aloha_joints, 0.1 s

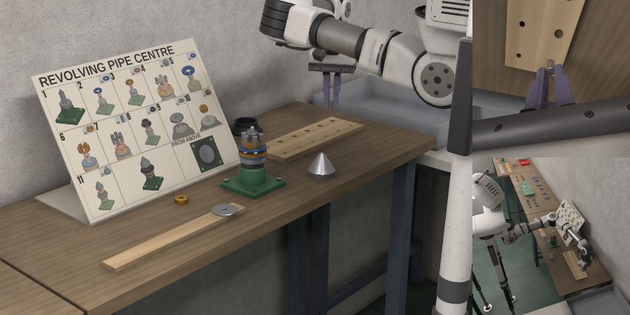R joints -8 99 100 84 80 81 -12, 730 -320 935, 0 0 -100, 89 46 0, 11. Torso joints 676. Base. Camera -402 1193 1524, 65 -67 -37, -72 -69 -2
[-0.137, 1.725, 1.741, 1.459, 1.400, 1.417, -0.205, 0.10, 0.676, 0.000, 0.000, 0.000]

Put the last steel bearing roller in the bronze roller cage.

[-0.270, 1.784, 1.689, 1.599, 1.361, 1.449, -0.147, 0.06, 0.676, 0.000, 0.000, 0.000]
